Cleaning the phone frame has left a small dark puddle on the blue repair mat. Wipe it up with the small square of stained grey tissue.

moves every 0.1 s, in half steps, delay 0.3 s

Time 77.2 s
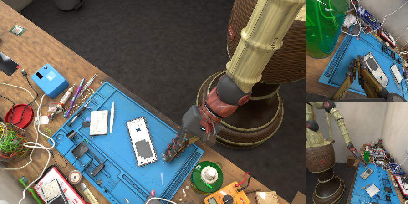C564 R497671285441569458419448528002e565529352

R492496506
R496496510
R500496514
R505496515
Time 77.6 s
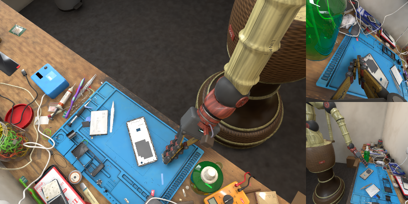C564 R495671285441569458419448528002e564530352

R509496511
R510496504
R513496498
R511496491
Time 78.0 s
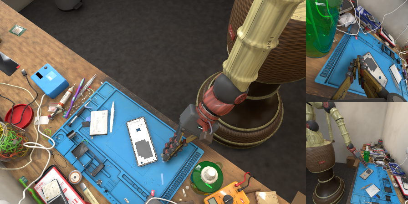C564 R496671287441569458419448528002e564529353

R508496489
R500496489
R494496492
R487496496
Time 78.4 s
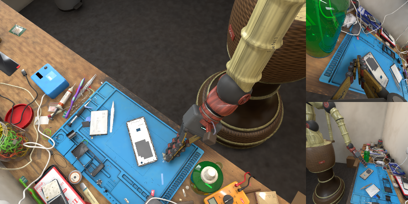C564 R498671285441569458419448528002e565529352

R486496503
R489496512
R495494517
R502496521
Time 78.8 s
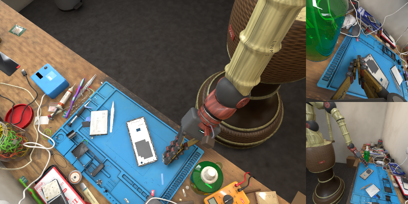C564 R495671284441569458419448528002e564530351

R509496517
R517498511
R518496501
R518496493
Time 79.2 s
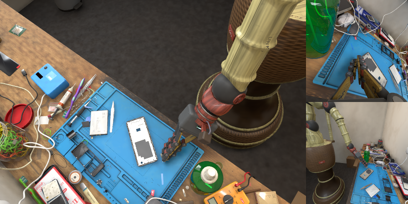C564 R495671287441569458419448528002e564529353

R512496484
R504496482
R495498485
R486496492
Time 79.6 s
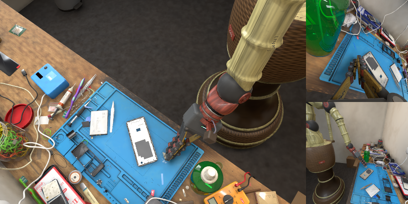C564 R498671286441569458419448528002e565529352

R480494500
R482494510
R489496520
R499496524
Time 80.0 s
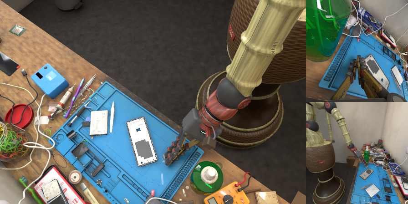C564 R496671283441569458419448528002e564530351

R506496523
R516498515
R520498505
R521494493
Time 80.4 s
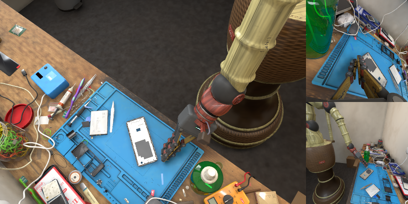C564 R494671287441569458419448528002e564529353

R518496487
R508496483
R498498482
R488496486
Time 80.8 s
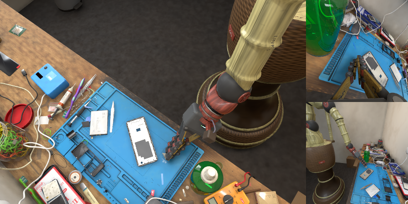C564 R498671286441569458419448528002e565529352

R484496496
R482494507
R486494514
hold
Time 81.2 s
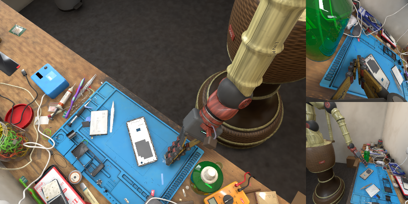C564 R496671283441569458419448528002e564529351

R500496506
hold
hold
hold
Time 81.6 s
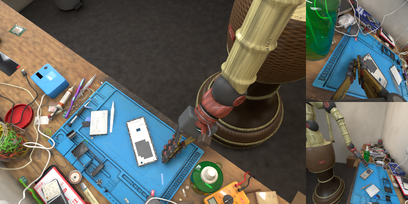C564 R494671285441569458419448528002e563529352

hold
R500496503
R499496501
hold
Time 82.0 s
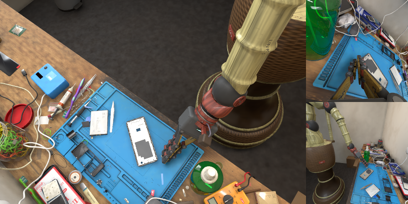C564 R494671285441569458419448528002e563530352

hold
hold
R504496510
R506496517
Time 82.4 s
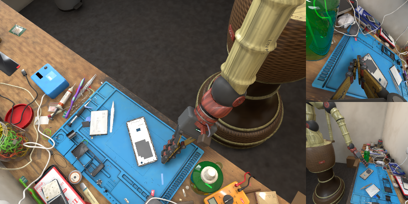C564 R494671285441569458419448528002e563530352

R510496515
R514496508
R516496498
R514496494
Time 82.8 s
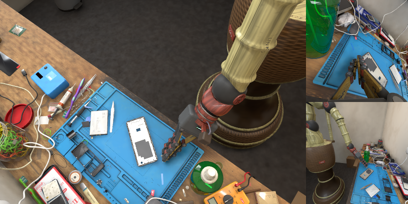C564 R495671287441569458419448528002e564529353

R507496490
R503498489
R496496490
R493494496
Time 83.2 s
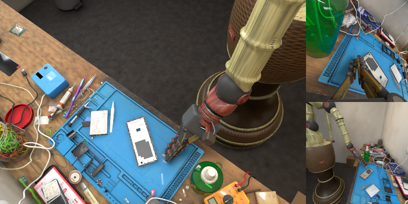C564 R497671286441569458419448528002e565529352

R493478502
R496460510
R491444527
R484444546
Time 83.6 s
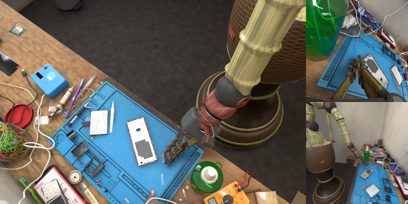C564 R496669284441569458419448528002e564528351

R474452561
R472466570
R474478561
R478486549e498496531
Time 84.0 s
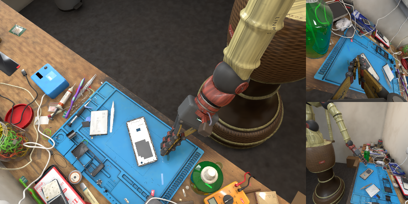C564 R493659292441569457419448528002e566520360

R487494534
R495496520
hold
hold
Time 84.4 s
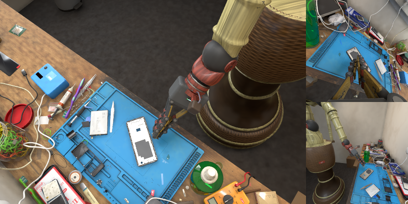C564 R488657302441569457419448527002e565518367

hold
hold
hold
hold
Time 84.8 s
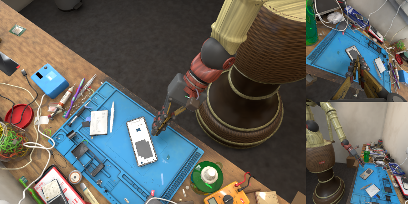C564 R488657303441569458419448528002e566518368

hold
hold
hold
hold
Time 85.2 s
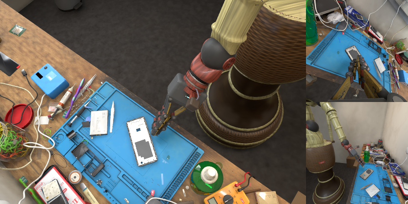C564 R488657303441569458419448528002e566518368

hold
hold
R511498480
R523500456e496504460
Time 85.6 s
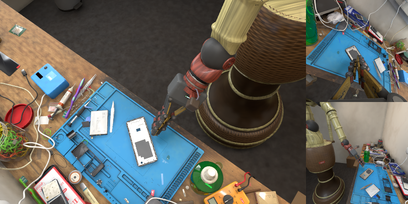C564 R488657303441569458419448528002e566518368

R534510430
R537522421
R535544434e493538432
R526550453e488542441
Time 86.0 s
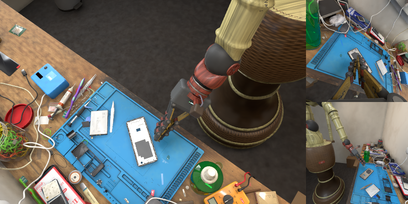C564 R491658295441569458419448528002e566519362

R514546477
R507534493
R506514503
R509504505
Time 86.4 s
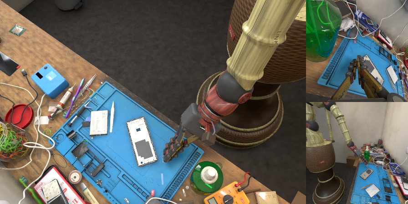C564 R496668284441569458419448528002e564526350

R509498503
R507496498
R504496496
R501496493
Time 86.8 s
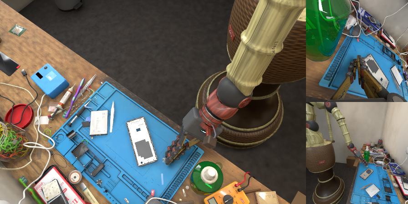C564 R498671284441569458419448528002e564528349

R497498494
R491496497
R489496503
R490494507
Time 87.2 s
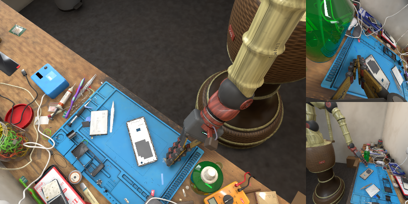C564 R498671282441569458419448528002e564528348

R496496513
R502496516
R509496514
R513494507
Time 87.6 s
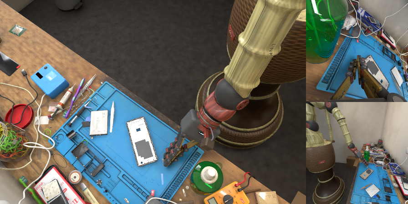C564 R496671283441569458419448528002e563529349

R516496501
R517498497
R511498491
R503498489
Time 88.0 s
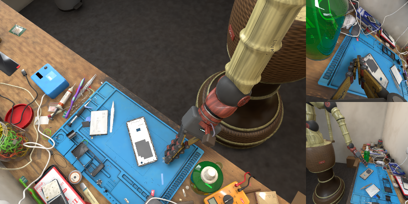C564 R497670284441569458419448528002e564528350

R493496487
R489496492
R486494500
R487496507
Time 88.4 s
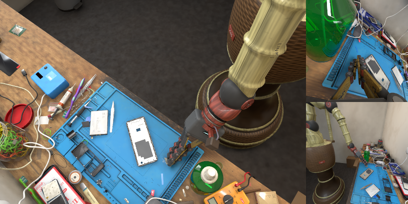C564 R498671282441569458419448528002e564528348

R492496514
R498496517
R507496518
R513494512
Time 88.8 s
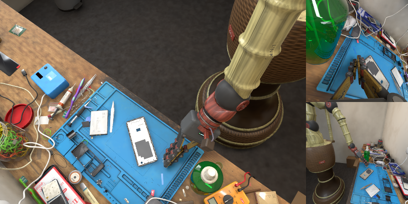C564 R495671283441569458419448528002e563529349

R517496505
R517496497
R514498491
R507496487
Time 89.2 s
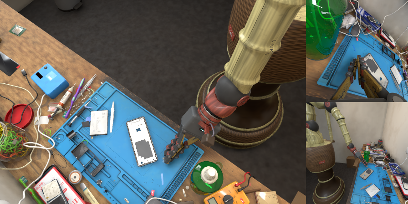C564 R497670285441569458419448528002e564528350

R497496489
R490494490
R487496496
R486496503
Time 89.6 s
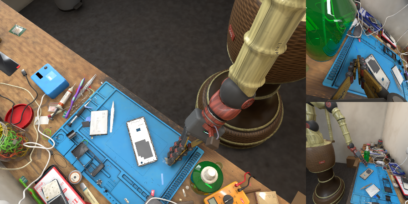C564 R498671282441569458419448528002e564528348

R489496512
R495496517
R505496518
R510496515
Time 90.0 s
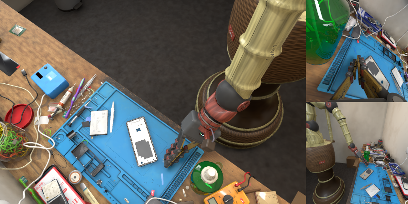C564 R495671282441569458419448528002e563529349

R514494508
R516496501
R514496494
R510496490
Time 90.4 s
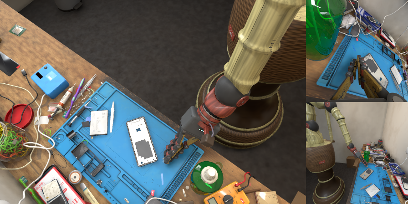C564 R497670285441569458419448528002e563528350

R501496487
R494496489
R491496495
R490496502
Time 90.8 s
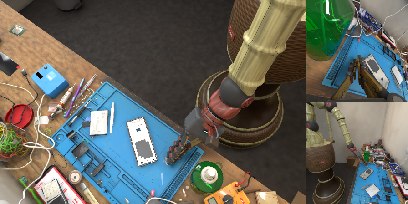C564 R498670283441569458419448528002e564528349

R492494509
R493494513
R499496513
R504496513
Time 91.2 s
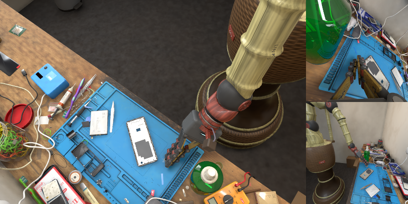C564 R496670282441569458419448528002e563528349

R510494507
R513494504
R511496500
R507496496
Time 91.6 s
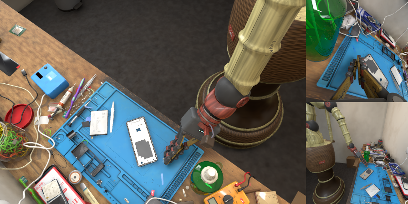C564 R496670284441569458419448528002e563528350

R501496493
R498496493
R496494496
R494494500
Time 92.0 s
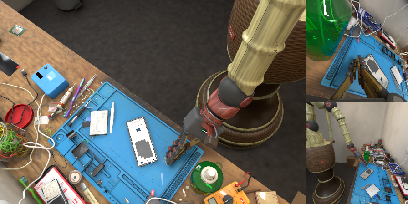C564 R498670283441569458419448528002e564528349

R496494504
R497496506
hold
R501496504
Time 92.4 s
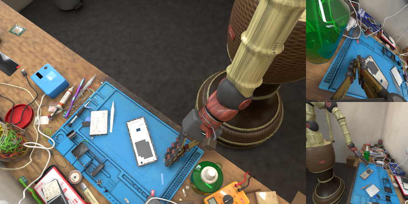C564 R497670283441569458419448528002e563528349

R501496504
hold
hold
R499474507
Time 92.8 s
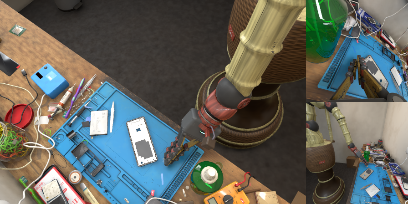C564 R496670283441569458419448528002e563527349

R497454514
R488440533e508462538
R481448551
R473460566
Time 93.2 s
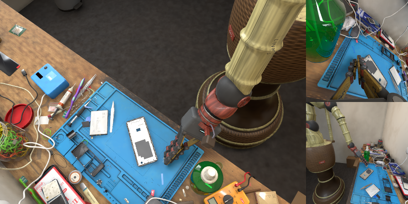C564 R496664285441569458419448528002e564524351

R470472568
R476486563
R481490548
R489496534
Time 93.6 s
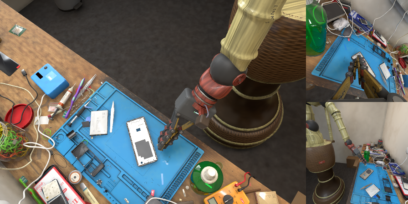C564 R491658296441569457419448528002e565518362

hold
hold
hold
hold
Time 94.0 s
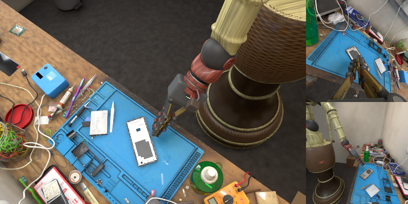C564 R488657303441569458419448528002e565518367

hold
hold
hold
hold
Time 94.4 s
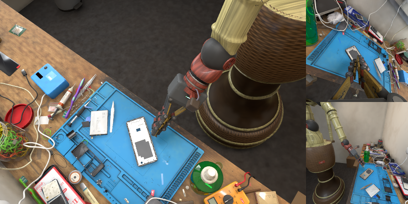C564 R488657303441569458419448528002e565518367

hold
hold
hold
hold
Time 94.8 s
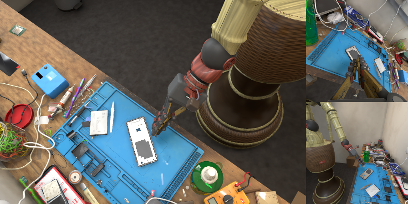C564 R488657303441569458419448528002e565517367

hold
R479490519500510500500
R454484536499520501500
R429484551499530501500
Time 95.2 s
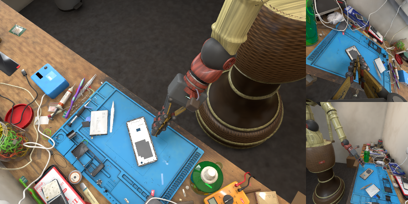C564 R488657303441569458419448528002e565517367

R416490561500534503500
R408500564500538503500
R411514564500538503500
R435544551500530503500
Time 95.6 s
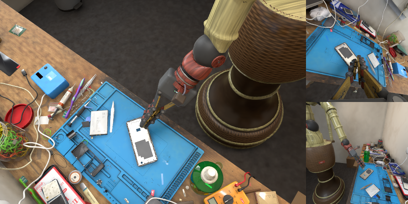C564 R475655312434568469426448542002e560517367

R460566533501520501510
R483566520501512501500
R495546509
R504524504
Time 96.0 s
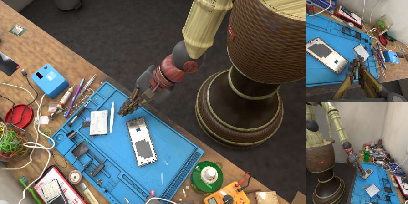C564 R460663321429568483436447556002e550524363

hold
R501496501
hold
hold
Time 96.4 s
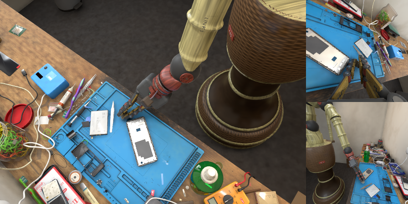C564 R460670322428568485438447557012e547530361

hold
hold
R501498504489510497528
R500498506479518496500
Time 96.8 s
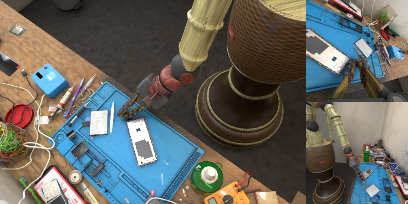C564 R460670322428568485438447557012e547530361

R500496506474524495500
R502494507474524495500
R500490506474524495500
R502490507477522495500e500500503
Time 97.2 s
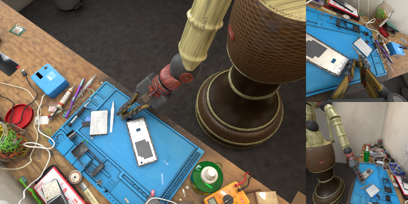C564 R459671323428568484443455569012e548531362

R509480505483516498500
R516466507487510499500
R527452509490508499500
R536438512491508497500
